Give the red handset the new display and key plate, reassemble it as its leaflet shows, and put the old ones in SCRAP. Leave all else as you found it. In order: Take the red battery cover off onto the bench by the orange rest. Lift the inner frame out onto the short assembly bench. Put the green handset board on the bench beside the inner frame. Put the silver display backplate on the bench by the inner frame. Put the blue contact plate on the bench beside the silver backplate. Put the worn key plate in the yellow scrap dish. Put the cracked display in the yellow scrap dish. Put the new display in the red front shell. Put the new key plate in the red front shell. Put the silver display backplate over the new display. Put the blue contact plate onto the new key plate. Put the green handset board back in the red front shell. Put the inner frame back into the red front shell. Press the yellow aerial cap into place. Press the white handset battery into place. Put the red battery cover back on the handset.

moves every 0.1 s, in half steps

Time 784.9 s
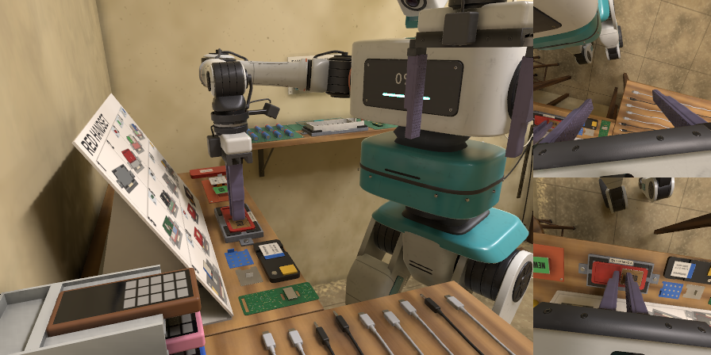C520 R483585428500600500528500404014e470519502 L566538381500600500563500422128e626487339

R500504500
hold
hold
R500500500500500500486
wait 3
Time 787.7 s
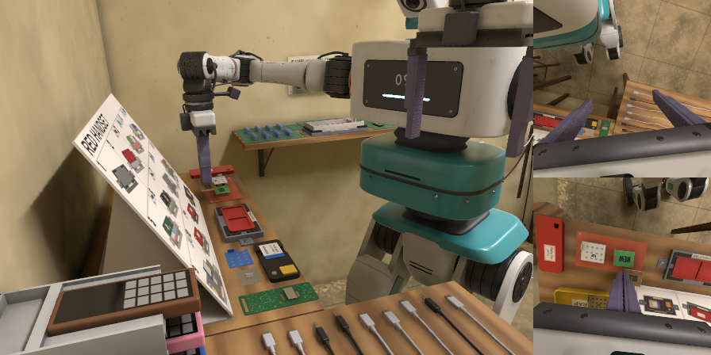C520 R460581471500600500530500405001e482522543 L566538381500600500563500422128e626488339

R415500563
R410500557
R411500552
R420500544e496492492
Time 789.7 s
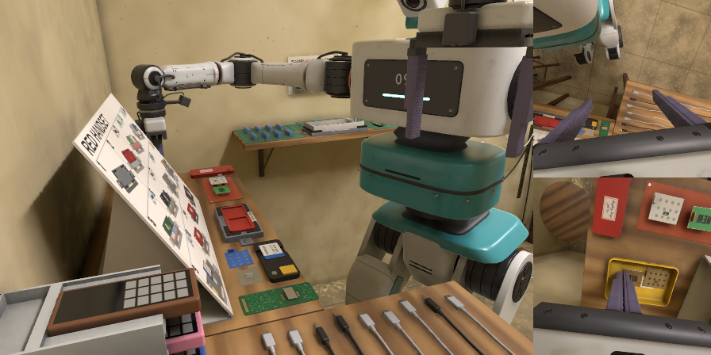C520 R429588491500600500532500405005e483523543 L566538381500600500563500422128e626487339

hold
hold
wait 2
R500480500
R507462498
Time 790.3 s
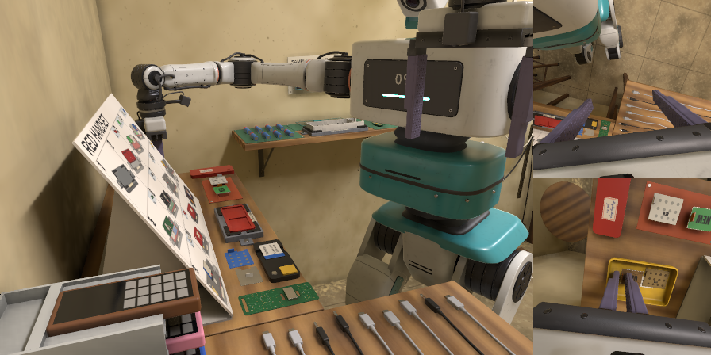C520 R429587491500600500532500405014e483523543 L566538381500600500563500422128e626487339

R535466487
R564480476
R583492471
R591498467
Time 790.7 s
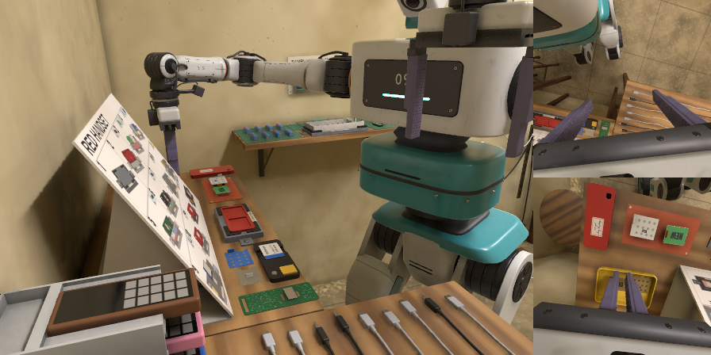C520 R441581486499600500532500405014e485523547 L566538381500600500563500422128e626487339

R597500466
R595502465
R585504469
R570504476500498497500
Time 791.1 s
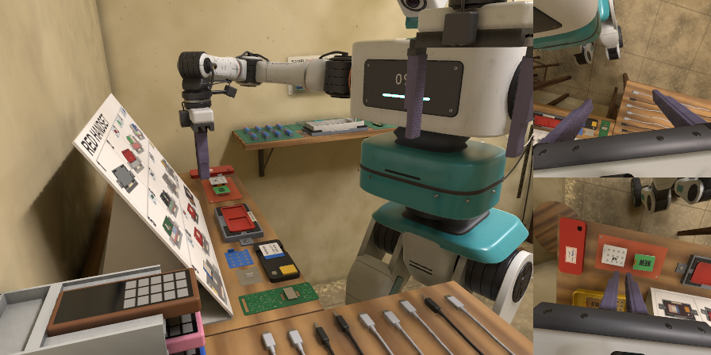C520 R461581479499600500532501405014e487523549 L566538381500600500563500422128e626487339

R549506482
R531510489
hold
R504502498
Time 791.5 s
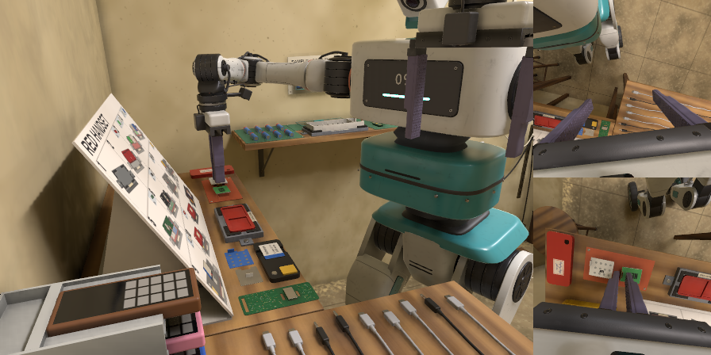C520 R468582477499600500533501406014e487523549 L566538381500600500563500422128e626487339

hold
hold
R500508500
R500516500500498500500
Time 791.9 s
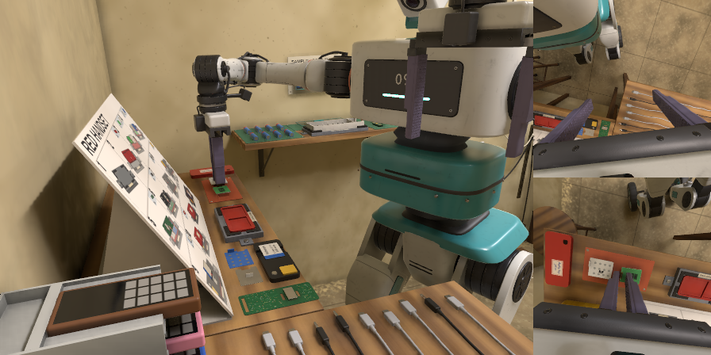C520 R469584476500600500533500406014e487523549 L566538381500600500563500422128e626487339

R500516500
R500512500
hold
R500504500
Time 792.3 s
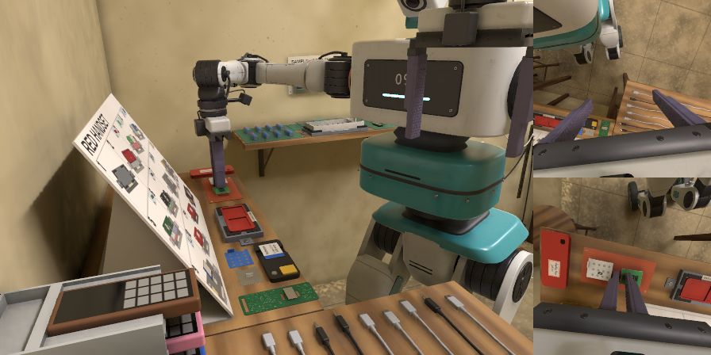C520 R469586476500600500534500406014e487524549 L566538381500600500563500422128e626487339

R500502500500500500486
hold
hold
hold
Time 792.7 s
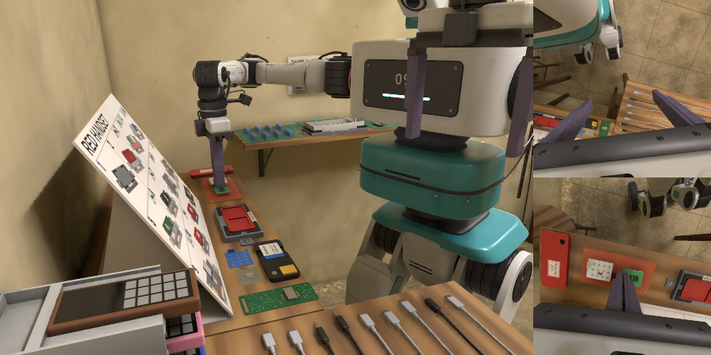C520 R469586477500600500534500406001e487524549 L566538381500600500563500422128e626487339

hold
hold
hold
R500496500
R500490500
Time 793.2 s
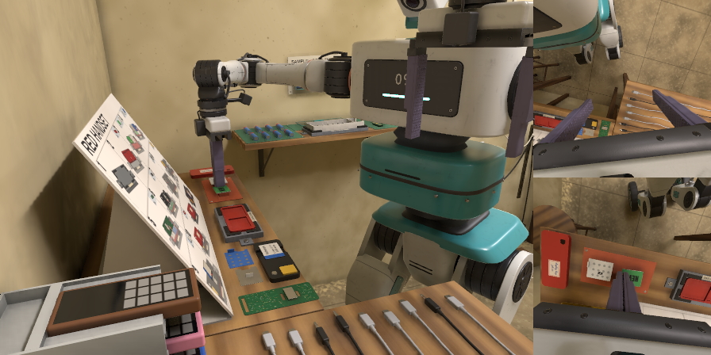C520 R469585477500600500534500406001e487524549 L566538381500600500563500422128e626487339

R500480500
R500476500
R500482500
hold
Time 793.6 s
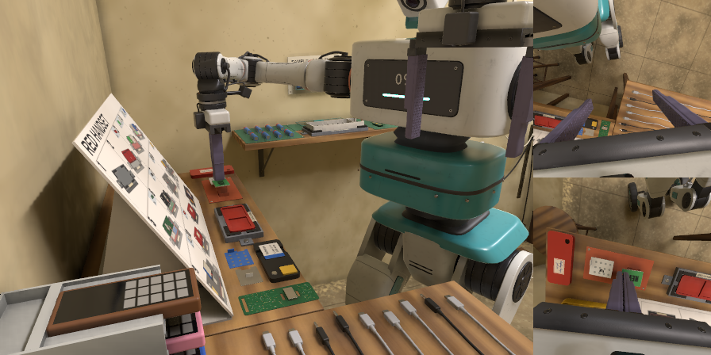C520 R469581476500600500534500406001e487523549 L566538381500600500563500422128e626487339

hold
hold
R505500481500502500500e491492485
R512498459e477484467
R519496436500502500500e465486445
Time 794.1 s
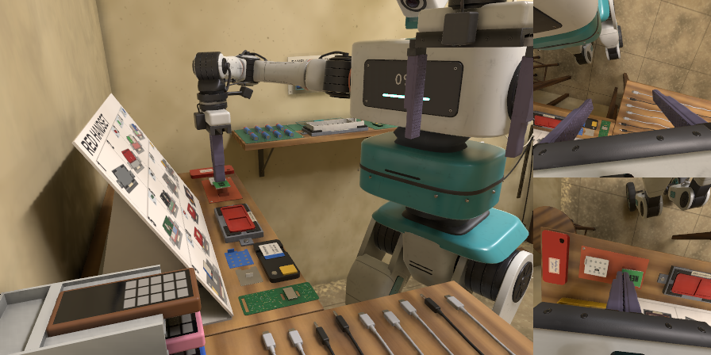C520 R470581472500600500533500406001e484522545 L566538381500600500563500422128e626488339

R525498418500502500500
R528500405500504500500
R530500399
R531500398497502500500
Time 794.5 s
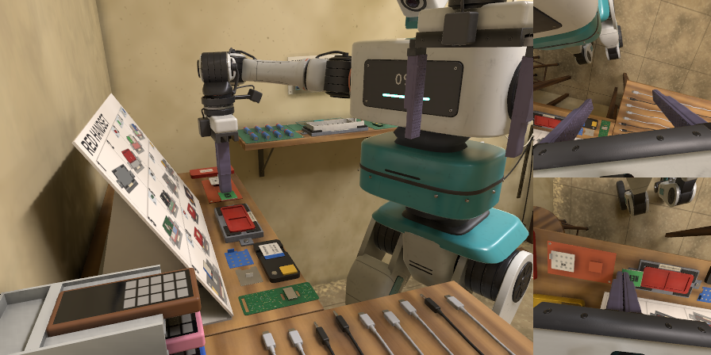C520 R476581452500600501531501405001e475519526 L566538381500600500563500422128e626487339

R530500399497502500500
R526500411e484486409
R522500426498502499500
R516498447497504500500
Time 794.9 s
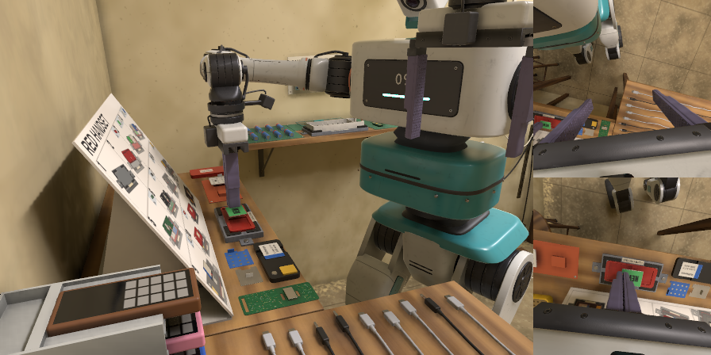C520 R482581433500600501529501404001e471517506 L566538381500600500563500422128e626487339

R511500466
R505500484
hold
hold
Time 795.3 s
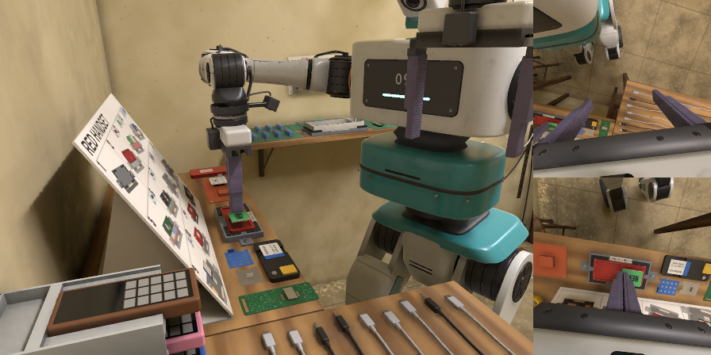C520 R483581428500600500528500404001e471517502 L566538381500600500563500422128e626487339

hold
R500510500495500504500
R500518500492502507500
R499516502495502504500
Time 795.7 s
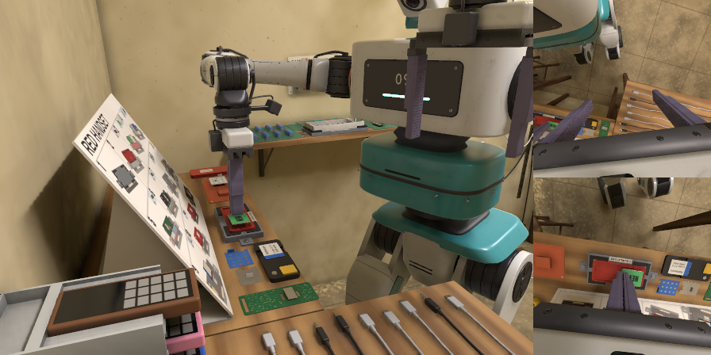C520 R483582428498600497528498404001e471518504 L566538381500600500563500422128e626487339

R499512502
R502508504
R504504505
R504502505504500498500
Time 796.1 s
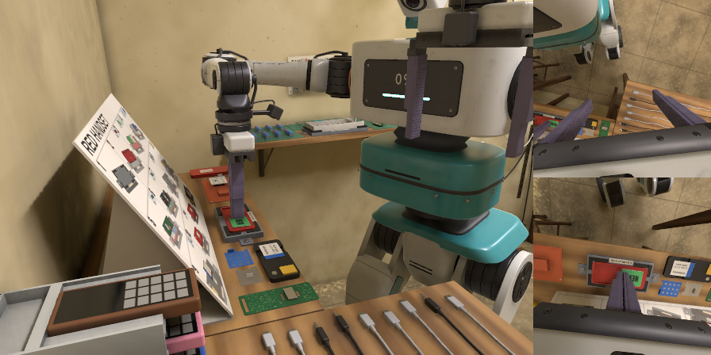C520 R483585428497600496527497404001e471519505 L566538381500600500563500422128e626487339

R500504503506500495500
R500506500506500495500
R500504500505500496500
hold
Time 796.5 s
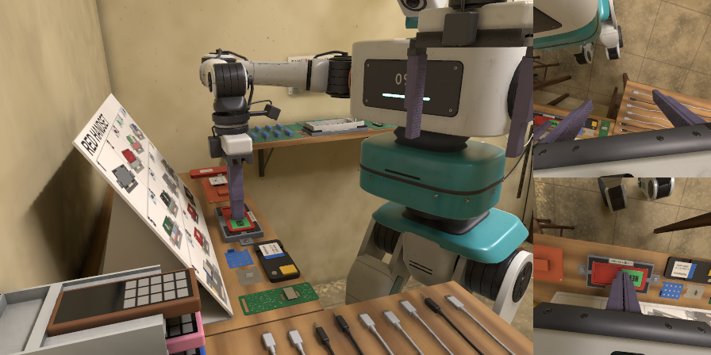C520 R483585428500600499527499404001e470519503 L566538381500600500563500422128e626487339

hold
R500502500500500500513
hold
hold
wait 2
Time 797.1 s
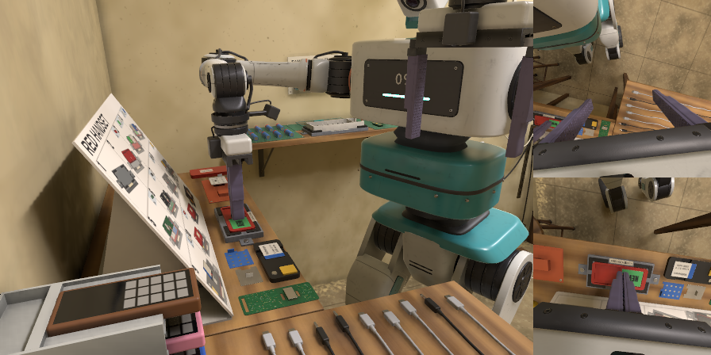C520 R483585428500600500527500404001e470519503 L566538381500600500563500422128e626487339

hold
R499498502
R497486508
R494474521
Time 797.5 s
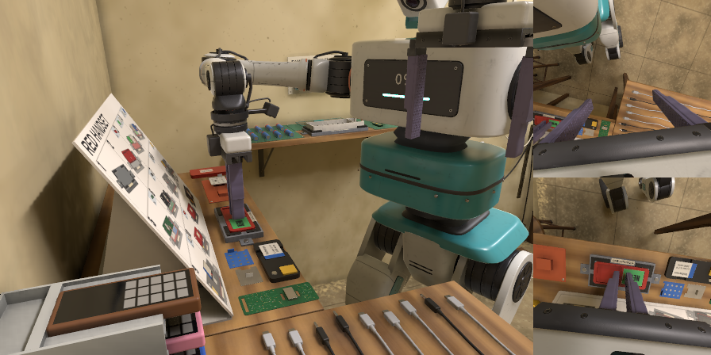C520 R483584429500600500527500404014e470519503 L566538381500600500563500422128e626487339

R488478549
R481488576
R477494591
R475498597
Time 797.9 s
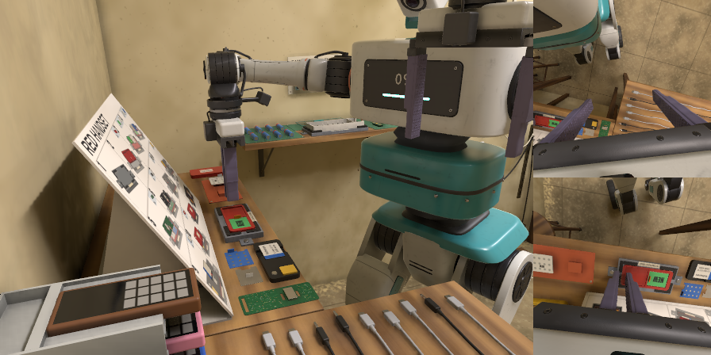C520 R479581447500600499527499404014e473519519 L566538381500600500563500422128e626488339

R475500600
R475500600
R475500600
R475500600
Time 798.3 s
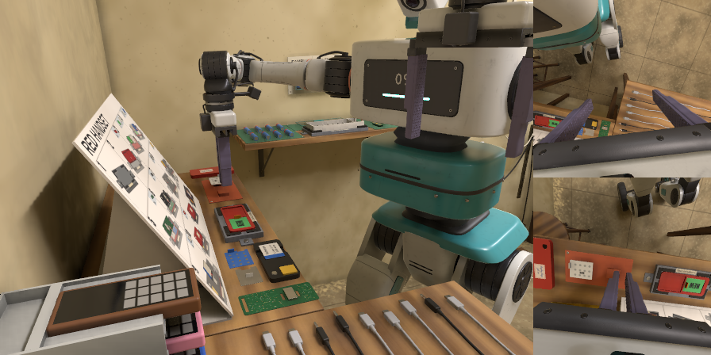C520 R474581466500600499527499404014e482522541 L566538381500600500563500422128e626488339

R475500600
R475502597
R476502586
R482504572
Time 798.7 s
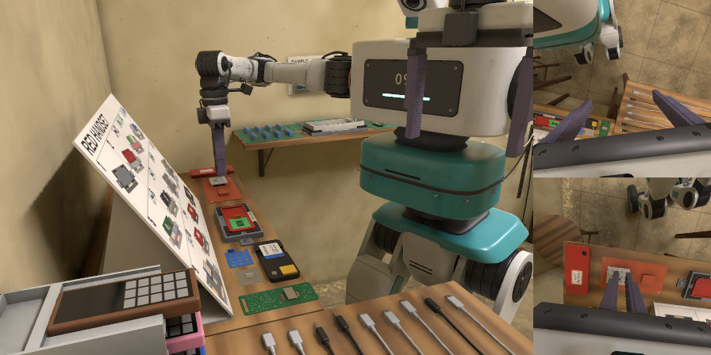C520 R468581489500600499527499404014e495524557 L566538381500600500563500422128e626488339

R488506551
R491508531
R495506514
hold
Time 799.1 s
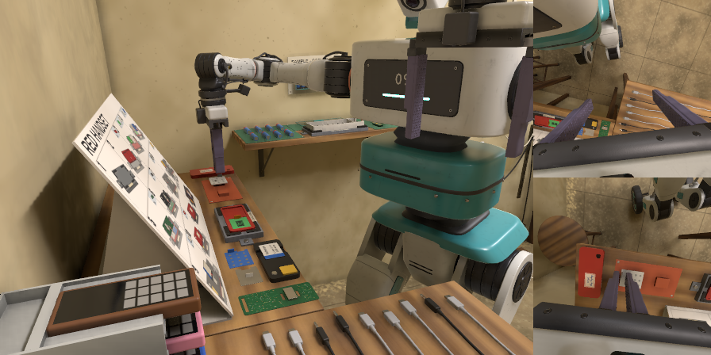C520 R467583495500600499528499404014e500525562 L566538381500600500563500422128e626487339

hold
R500508500502500501500
R500514500
R500516500
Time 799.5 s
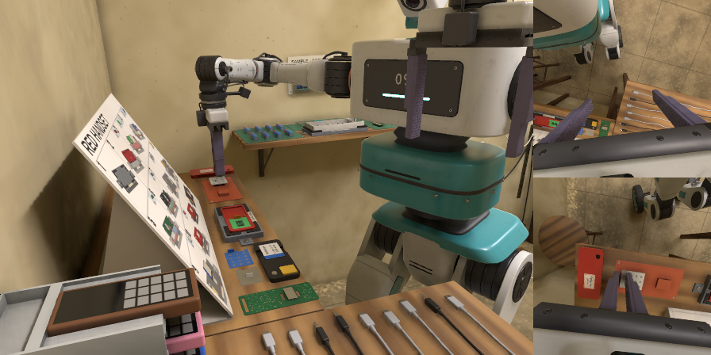C520 R467585495500600500528500404014e500525562 L566538381500600500563500422128e626487339

R500512500
R500508500
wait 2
R500500500500500500486
hold
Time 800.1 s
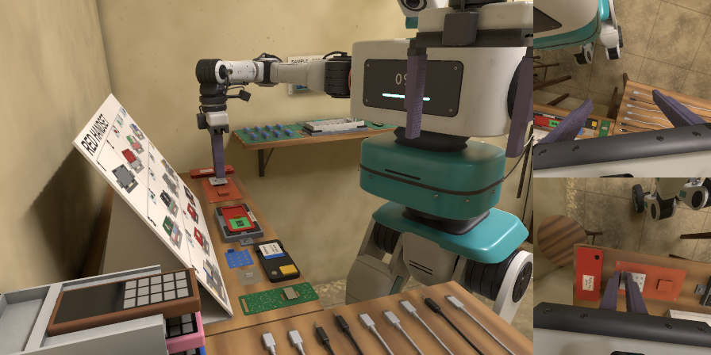C520 R467586495500600500528500404014e500525562 L566538381500600500563500422128e626487339

hold
hold
hold
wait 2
R500496500
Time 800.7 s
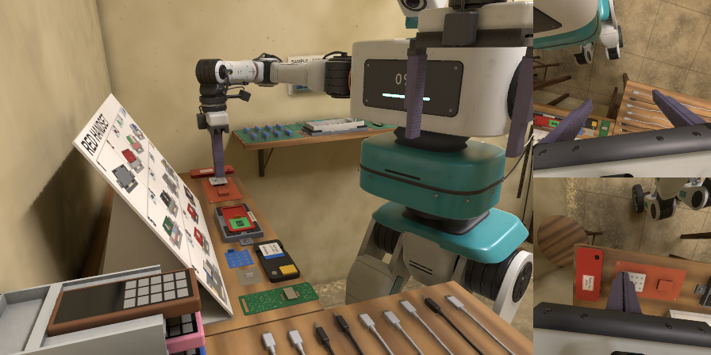C520 R467586495500600500528500404001e500525562 L566538381500600500563500422128e626487339

R500490500
R500480500
R500476500
R501484498
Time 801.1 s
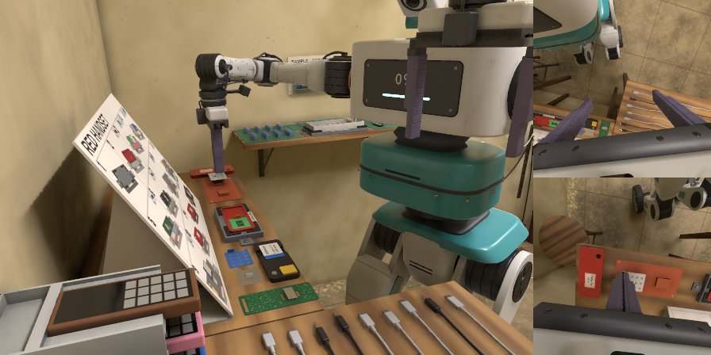C520 R467582495500600500528500404001e500525562 L566538381500600500563500422128e626487339

hold
hold
hold
R505498484
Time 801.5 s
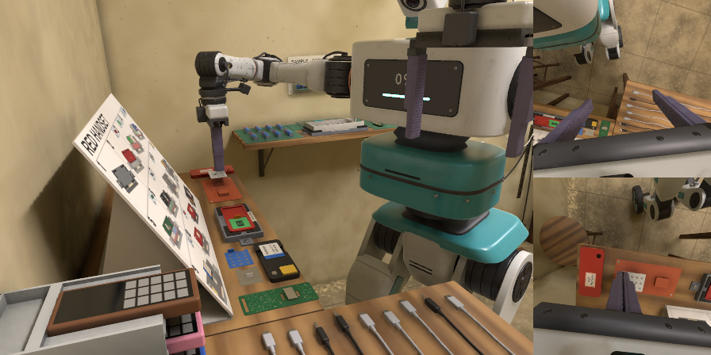C520 R467582495500600500527500404001e500525562 L566538381500600500563500422128e626487339

R510496465
R516496444
R521498428
R524500417e449488442
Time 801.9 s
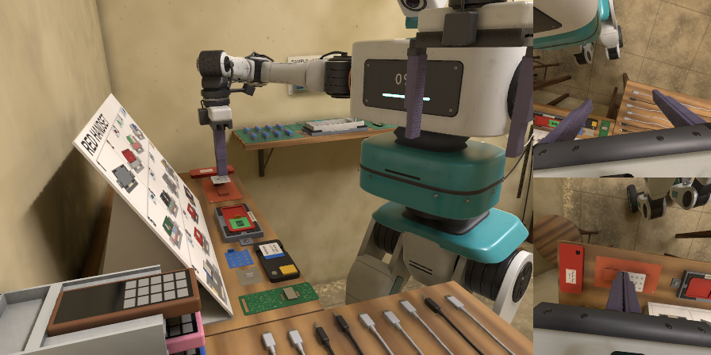C520 R470581483500600501528501404001e492524554 L566538381500600500563500422128e626487339

R526500411e448482434
R527500410e448484429
R526500411e452488422
R526500408e457484418
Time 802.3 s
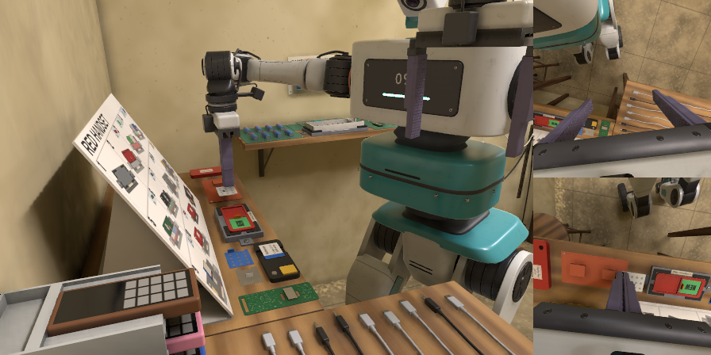C520 R476581461500600501527501404001e480520538 L566538381500600500563500422128e626487339

R526500411e464486416 Le503498502
R523498422
R520500435
R513502454
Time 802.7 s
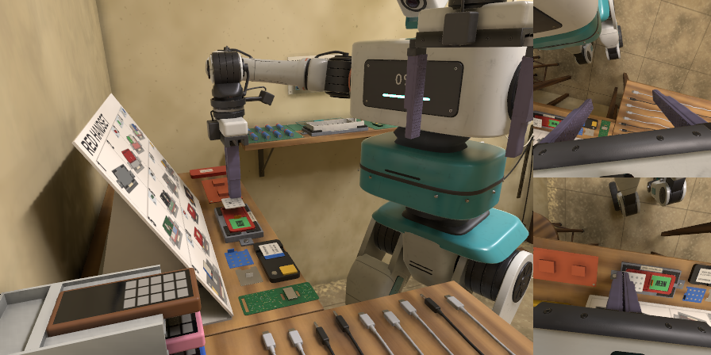C520 R481581445500600501528501404001e473518520 L566538381500600500563500422128e627487339

R508500471
R504500485
hold
R500500500
hold
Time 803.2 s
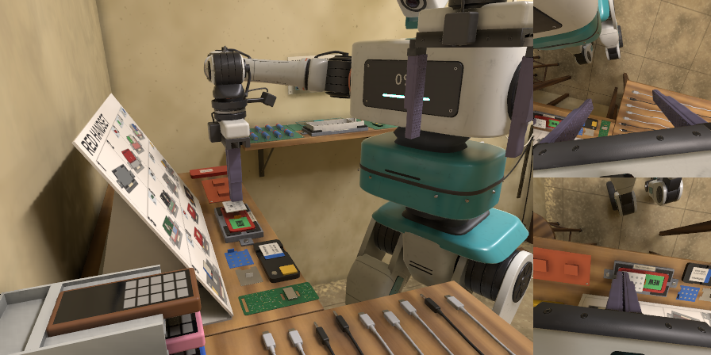C520 R482581442500600500527500404001e472518516 L566538381500600500563500422128e627487339

R500500500498500499500
R500508500496500495500
R500516500496500492500
R500516500
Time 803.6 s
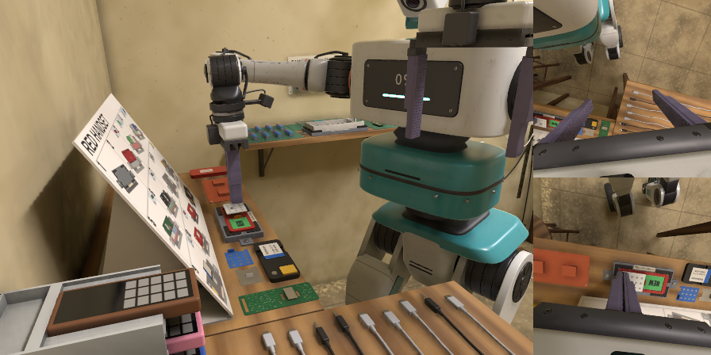C520 R482583442503600498527498404001e472519518 L566538381500600500563500422128e627487339

R499512502
R496508502
R495504504
R496502502500500503500
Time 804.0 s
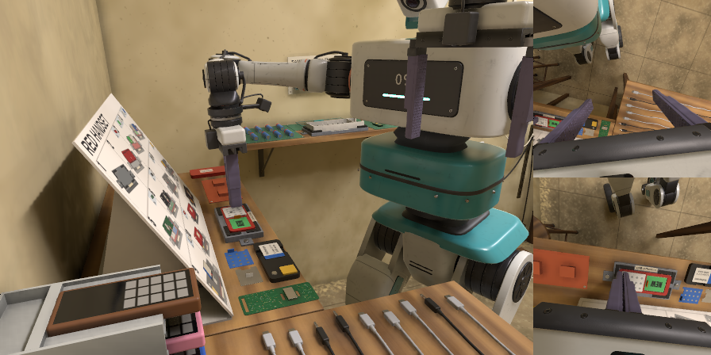C520 R481585443504600498527497404001e472520519 L566538381500600500563500422128e627487339

R497504500502500507500
hold
R500504500502500504500
hold
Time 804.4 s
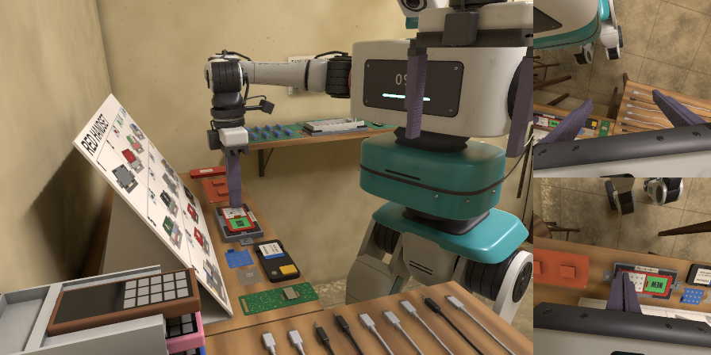C520 R481585442501600499528499404001e472520518 L566538381500600500563500422128e627487339

R500502500502500501500
hold
hold
R500502500500500500513
hold
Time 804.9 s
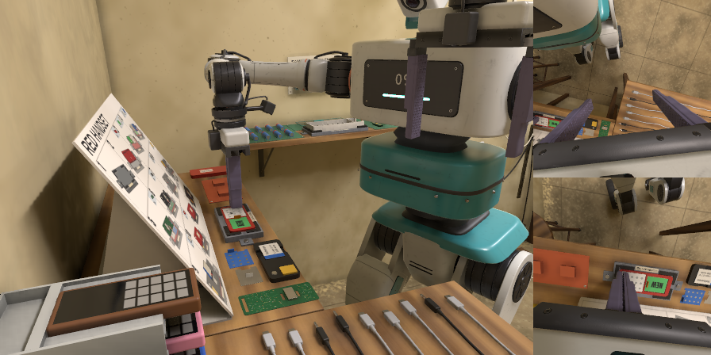C520 R481585442500600500528500404001e472520517 L566538381500600500563500422128e627487339

hold
hold
hold
hold
R501494496
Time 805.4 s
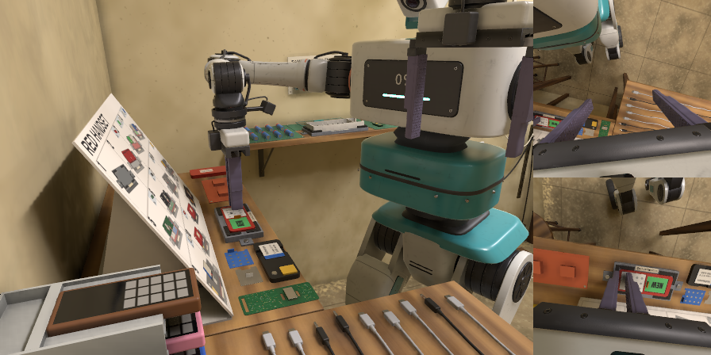C520 R481585442500600500528500404014e472520517 L566538381500600500563500422128e627487339

R501480488
R503474470
R510482442
R513492421
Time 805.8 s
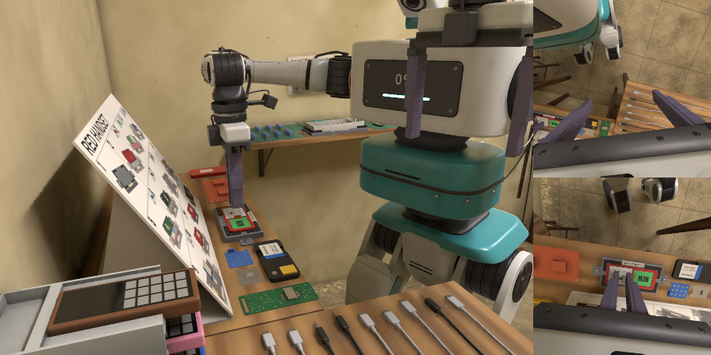C520 R483581433500600500528500404014e471518509 L566538381500600500563500422128e627487339

R515498413e498488412
R516500408
R516500408
R516500408
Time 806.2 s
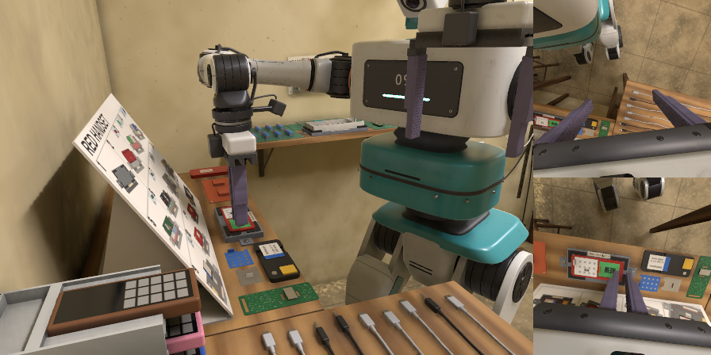C520 R486581413500600501528501404014e472516489 L566538381500600500563500422128e627487339

R514500407
R514500407
R516502408
R515504413
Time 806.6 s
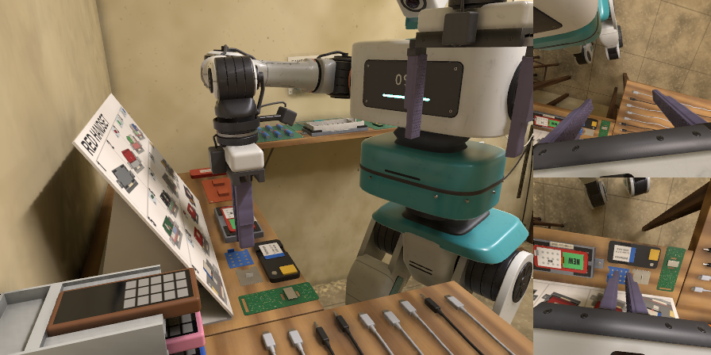C520 R489581395500600501528501404014e478517469 L566538381500600500563500422128e627487339

R511506425
R506512446
R504518472
R500516490
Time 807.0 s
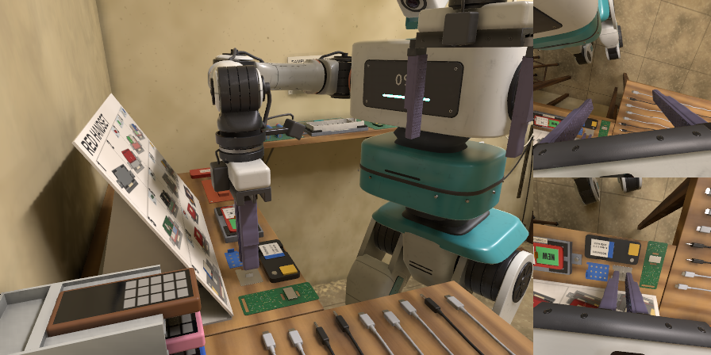C520 R491584383500600501528500404014e484518458 L566538381500600500563500422128e627487339

R500508497
hold
hold
hold
R498512499
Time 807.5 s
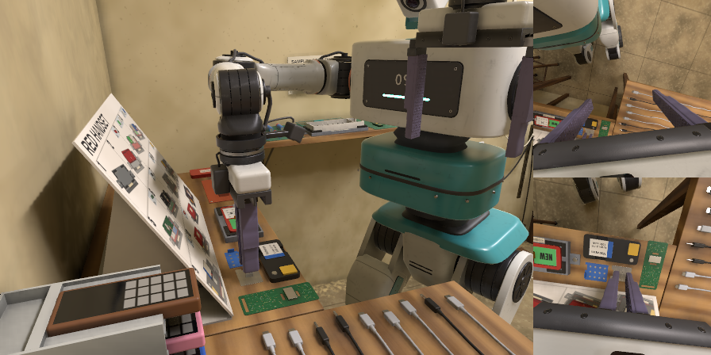C520 R491585383500600500528500404014e484519458 L566538381500600500563500422128e627487339

R498522499
R500520500
R500512500
R500508500
